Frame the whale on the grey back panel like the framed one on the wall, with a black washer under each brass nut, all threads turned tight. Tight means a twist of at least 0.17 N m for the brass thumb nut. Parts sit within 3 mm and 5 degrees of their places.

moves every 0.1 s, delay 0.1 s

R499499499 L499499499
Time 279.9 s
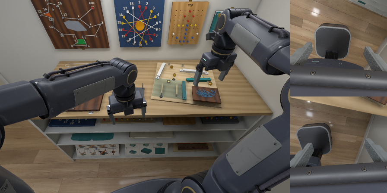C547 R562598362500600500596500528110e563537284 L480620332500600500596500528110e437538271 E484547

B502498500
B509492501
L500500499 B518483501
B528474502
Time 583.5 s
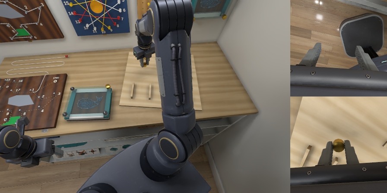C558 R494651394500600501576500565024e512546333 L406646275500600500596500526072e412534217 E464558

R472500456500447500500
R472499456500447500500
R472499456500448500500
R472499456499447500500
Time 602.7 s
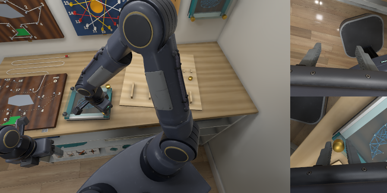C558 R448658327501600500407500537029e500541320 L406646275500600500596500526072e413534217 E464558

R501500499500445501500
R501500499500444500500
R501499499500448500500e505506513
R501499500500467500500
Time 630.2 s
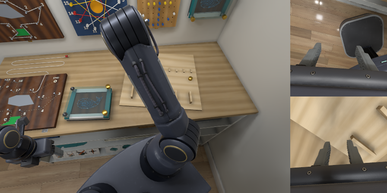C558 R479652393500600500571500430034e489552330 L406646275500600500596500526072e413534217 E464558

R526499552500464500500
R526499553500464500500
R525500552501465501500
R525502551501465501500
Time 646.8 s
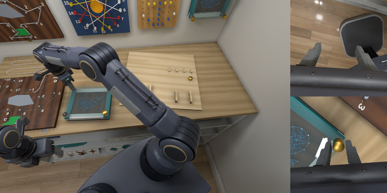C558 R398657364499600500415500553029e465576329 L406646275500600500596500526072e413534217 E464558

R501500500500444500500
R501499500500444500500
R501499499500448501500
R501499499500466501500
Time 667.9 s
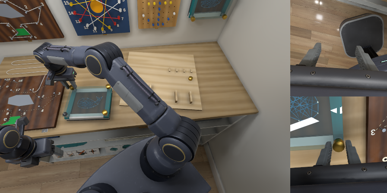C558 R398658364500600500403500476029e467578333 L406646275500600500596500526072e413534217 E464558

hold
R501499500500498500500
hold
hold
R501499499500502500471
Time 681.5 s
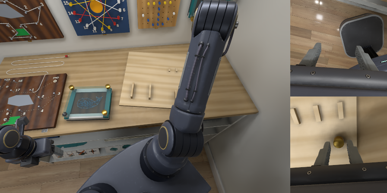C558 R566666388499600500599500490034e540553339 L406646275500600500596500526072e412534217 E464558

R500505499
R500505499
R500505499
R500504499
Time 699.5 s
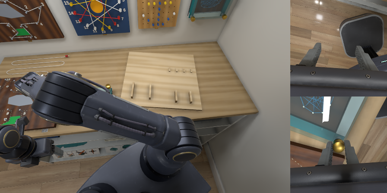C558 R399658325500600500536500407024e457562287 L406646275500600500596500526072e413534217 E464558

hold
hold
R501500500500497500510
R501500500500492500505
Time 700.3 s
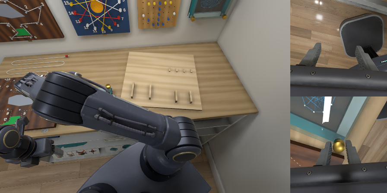C558 R399658325500600501568500427029e458561291 L406646275500600500596500526072e413534217 E464558

R501499499500444501500
R501499499500445501500
R501498500500444500500
R502499501500444500500
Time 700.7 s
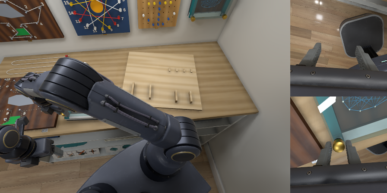C558 R399658325500600500600500497029e461559298 L406645275500600500596500526072e413534217 E464558

R501499500500443500500
R501499500500443500500
R501499499500445500500
R501499500500444501500
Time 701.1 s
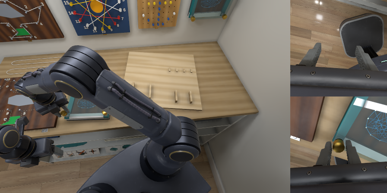C558 R399658325500600500571500570029e463559306 L406645275500600500596500526072e413534217 E464558

R502499500500444501500
R502499500500444500500
R501500499500444500500
R501500500500444500500
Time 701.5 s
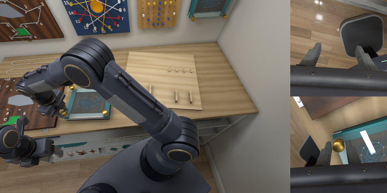C558 R399657325500600500499500600029e466560313 L406645275500600500596500526072e413534217 E464558

R501500500500445500500
R501499500500444501500
R501499499500443501500
R502499500501445501500
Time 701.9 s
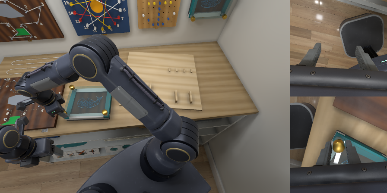C558 R399658325500600499428500569029e468562320 L406645275500600500596500526072e413534217 E464558

R502499500501444500500
R501499500500445500500
R501499499500444500500
R501500500500444500500
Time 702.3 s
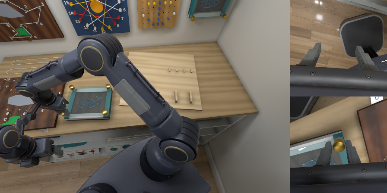C558 R399658325500600500400500497029e470565326 L406645275500600500596500526072e413534217 E464558

R502500500500444500500
R501499500500447501500
R501499500500466501500
R501499500500486500500
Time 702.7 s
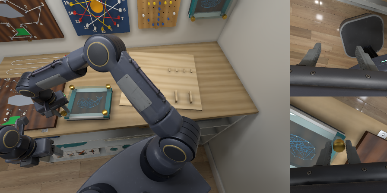C558 R399658325500600500430500429029e471568330 L406645275500600500596500526072e413534217 E464558

hold
R501499499
hold
hold
R501499500500502500471
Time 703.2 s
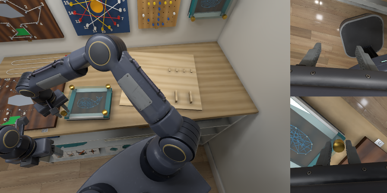C558 R399658325500600500433500426029e471568330 L406645275500600500596500526072e413534217 E464558

R501499500500507500500
R501500500500525500500
R501500499500544500500
R501500500500554500500
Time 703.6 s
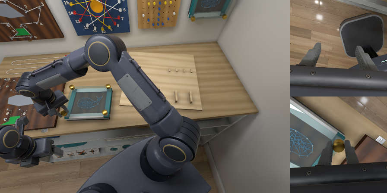C558 R399658325500600500418500443024e470567328 L406645275500600500596500526072e413534217 E464558

R501500500500556500500
R501500500500557500500
R501500500500557500500
R501500500500556500500e494492482
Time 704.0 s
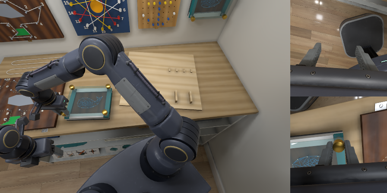C558 R399658325500600499402500519024e469564323 L406645275500600500596500526072e413534217 E464558

R501500499500557500500
R501500499500557499500
R501500499500556499500
R501500499500555499500
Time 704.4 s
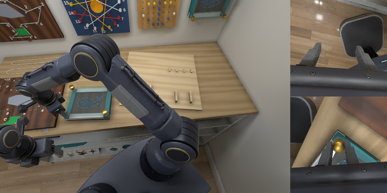C558 R399658325500600500446500584024e467561315 L406646275500600500596500526072e413534217 E464558

R501500499500556500500
R501500499500555500500
R501500500500556500500
R501500500500557500500
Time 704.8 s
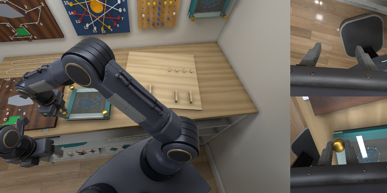C558 R399658325500600500522500597024e464559309 L406646275500600500596500526072e413534217 E464558

R501500500500556500500
R501500500500556500500
R501500500500555500500
R501500500500556500500
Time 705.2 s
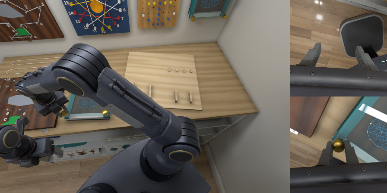C558 R399658325500600500585500552024e462559302 L406646275500600500596500526072e413534217 E464558

R501500500500556500500
R501500500500556500500
R501500499500555500500
R501500499500555500500
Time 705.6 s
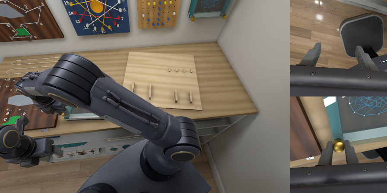C558 R399658325500600500597500475024e460560295 L406646275500600500596500526072e413534217 E464558

R501500499500556500500
R501501499500556499500
R501501499500553499500
R501500499500534500500e494506487
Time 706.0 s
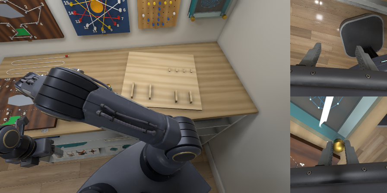C558 R399658325500600500549500413024e457562288 L406646275500600500596500526072e413534217 E464558

R501500499500513500500
hold
hold
R501500499500497500510
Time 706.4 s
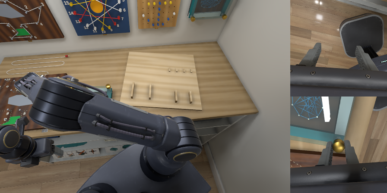C558 R399658325500600500530500405024e456563286 L406646275500600500596500526072e413534217 E464558

R501500499500492500505
R501500499500474501500
R501500499500456501500
R502500501500445500500
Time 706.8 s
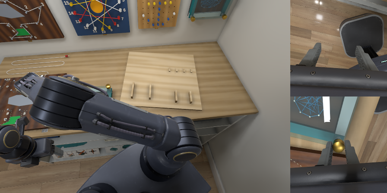C558 R399658325500600500552500415034e458562289 L406646275500600500596500526072e413534217 E464558

R502499501500444500500
R501499500500444500500
R501499500500444500500
R501499500500443500500
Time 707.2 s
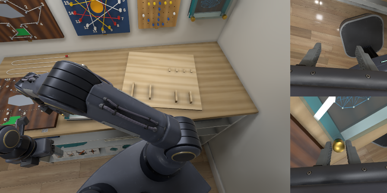C558 R399658325500600500597500478029e460560297 L406646275500600500596500526072e413534217 E464558

R501499500500444501500
R501499500500445501500
R502499500500444500500
R502499500500444500500
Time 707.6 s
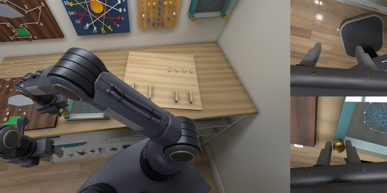C558 R399658325500600500584500555029e463559304 L406646275500600500596500526072e413534217 E464558

R501499499500444500500
R501499500500445500500
R501499500500444500500
R501499500500443500500
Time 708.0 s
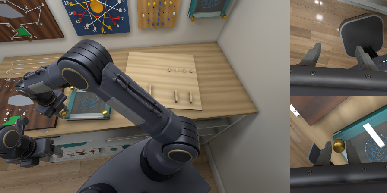C558 R399658325500600500519500598029e465560312 L406646275500600500596500526072e413534217 E464558

R501499500500445501500
R501499500500444501500
R502499500500444500500
R502500499500443500500
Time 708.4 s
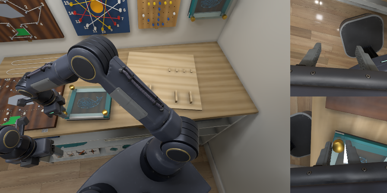C558 R399658325500600500444500583029e467562318 L406646275500600500596500526072e413534217 E464558

R501500499500443500500e503506512
R501499500500444501500
R501499500500445501500
R502499500500444501500
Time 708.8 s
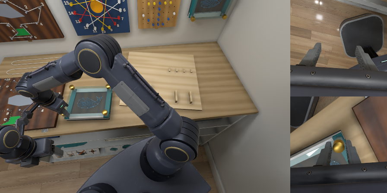C558 R399658325500600500401500517029e469564324 L406646275500600500596500526072e413534217 E464558

R501500500501443500500
R501499500501443500500
R501499499500448500500
R501499500500466500500
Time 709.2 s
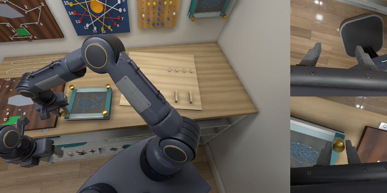C558 R399658325500600500420501440029e470568329 L406646275500600500596500526072e413534217 E464558

R501500500
R501499499500498501500
hold
hold
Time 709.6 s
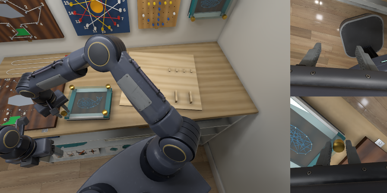C558 R399658325500600500433500425029e471568330 L406646275500600500596500526072e413534217 E464558

R501500500500502500471
R501500500500507500500
R501500499500525500500
R501499499500544500500
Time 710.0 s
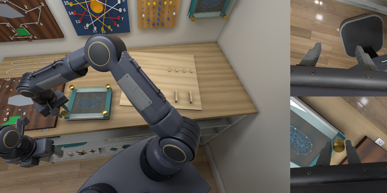C558 R399658325500600500428500431029e470567329 L406646275500600500596500526072e413534217 E464558

R502499500500554500500
R501499500500555500500
R501499500500555500500
R501499500500556500500
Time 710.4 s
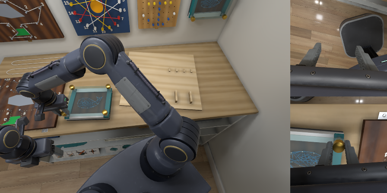C558 R399658325500600500400500499024e469564324 L406646275500600500596500526072e413534217 E464558

R501499500500556500500
R501499500500557500500
R501499500500557500500
R501499500500557500500
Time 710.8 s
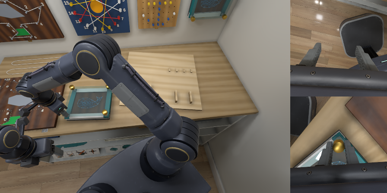C558 R399658325500600500430500571024e467562318 L406646275500600500596500526072e413534217 E464558

R501499499500556500500
R501499499500555500500
R501499499499556500500
R501499499499556500500
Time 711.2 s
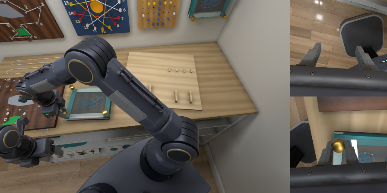C558 R399658325500600500502500600024e465560311 L406646275500600500596500526072e413534217 E464558

R501499500500557500500
R501499500500555500500
R501499500500556500500e493500480
R501500499500556500500
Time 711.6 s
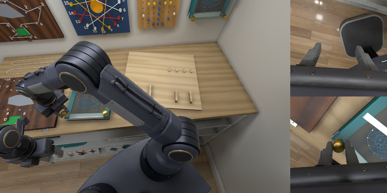C558 R399658325500600500573500568024e463559304 L406646275500600500596500526072e413534217 E464558

R501500499500557500500
R501500499500556500500
R501500499500556500500
R501500499500557500500
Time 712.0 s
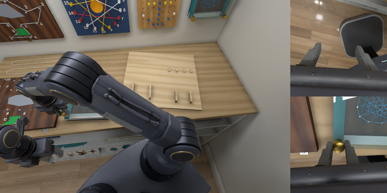C558 R399658325500600500600500495024e460560296 L406646275500600500596500526072e413534217 E464558

R501500499500556500500
R501500499500557500500
R501500499499556500500
R501500499499552500500
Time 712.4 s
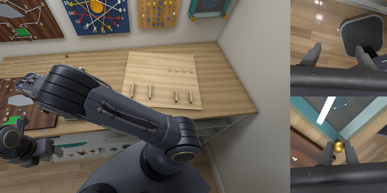C558 R399658325500600500565500424024e458562289 L406646275500600500596500526072e413534217 E464558

R501500499500533500500
R501500499500514500500
hold
hold
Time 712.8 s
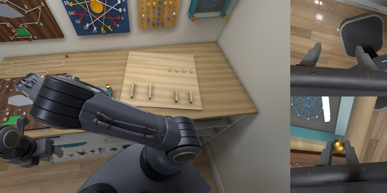C558 R399658325500600500530500405024e457563287 L406646275500600500596500526072e413534217 E464558

R501500499500497500510
R501500499500492500505
R501500499500474500500
R501500499500455500500
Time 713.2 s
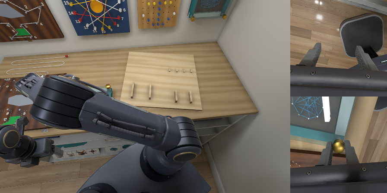C558 R399658325500600500538500407027e457562288 L406646275500600500596500526072e413534217 E464558

R502499501500446500500
R502499501500443500500e505496516
R501499501500444500500
R501499500500444500500
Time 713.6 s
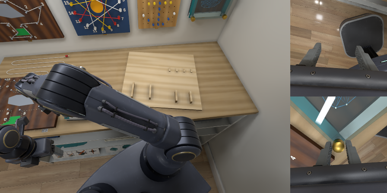C558 R399659325500600500591500459029e459560294 L406646275500600500596500526072e413534217 E464558

R501499500500444501500
R502499500500445501500
R502499500500445500500
R501499500500444500500
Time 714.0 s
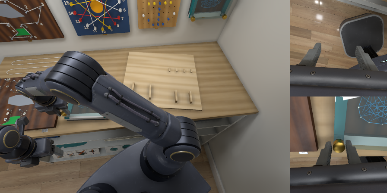C558 R399659325500600500593500537029e462559302 L406646275500600500596500526072e413534217 E464558

R501499500500445500500
R501499500500444500500
R501499500500444500500
R502499500500444500500
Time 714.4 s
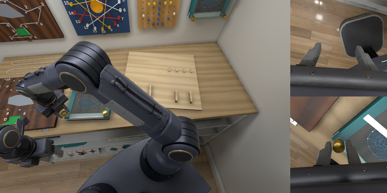C558 R399658325500600500538500592029e465560310 L406646275500600500596500526072e413534217 E464558

R502499499500444500500
R501499499500444501500
R501499500500445501500
R501499500500444500500
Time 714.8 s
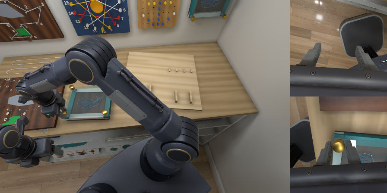C558 R399658325500600500460500592029e467561317 L406646275500600500596500526072e413534217 E464558

R501500500500444500500
R501500500500443500500
R502499500500444501500
R502499499500444501500
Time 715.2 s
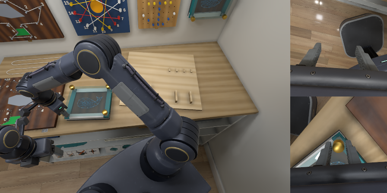C558 R399658325500600500406501535029e469564323 L406646275500600500596500526072e413534217 E464558

R501499500500445500500
R501500500501444500500
R501500500500443501500
R501499499500447501500
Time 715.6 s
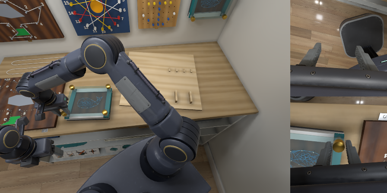C558 R399658325500600500409500458029e470567329 L406646275500600500596500526072e413534217 E464558

R501499500500466500500
hold
hold
R501499499
